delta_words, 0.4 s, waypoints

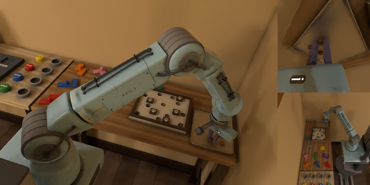R 343 700 575, -1 100 1, -68 -1 74, 15. Base. Camera 726, 5 65 76, 100 -7 0

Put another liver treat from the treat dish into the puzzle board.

R left 30 up 30 away 38 ccw 4 close 5 B500500500
